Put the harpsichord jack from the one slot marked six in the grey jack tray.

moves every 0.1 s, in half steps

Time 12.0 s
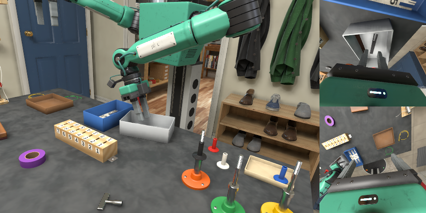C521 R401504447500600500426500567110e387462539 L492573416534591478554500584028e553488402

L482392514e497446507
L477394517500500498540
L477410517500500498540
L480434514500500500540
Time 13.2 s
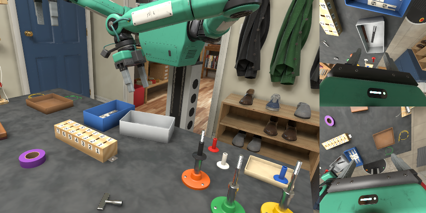C521 R401504447500600500426500567110e387462539 L486550420534591478554500584069e552475404

hold
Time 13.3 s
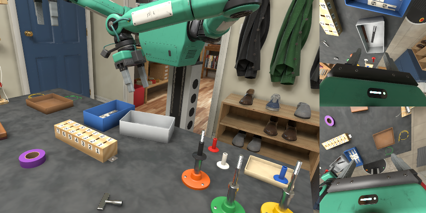C521 R401504447500600500426500567110e387462539 L486550420534591478554500584069e552475404

hold
hold
hold
hold
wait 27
done
